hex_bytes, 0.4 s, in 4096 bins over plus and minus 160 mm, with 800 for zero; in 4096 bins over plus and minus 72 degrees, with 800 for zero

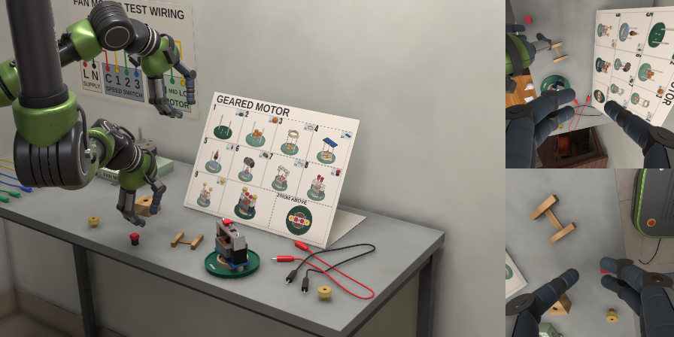R -260 772 1581, 3 97 23, -70 19 -68, 24, tips 0 -21 145, 12 20 147, -12 20 146. L -168 542 1623, 33 94 10, 61 -29 73, 33, tips 0 26 145, 12 -25 147, -12 -25 147. Base. Camera 855, -1 39 92, 100 4 0

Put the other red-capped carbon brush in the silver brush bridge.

73786090B74289B7BDCE98008008008008008008008008008098017FB800800800BBD800800800800800800800800800800800800
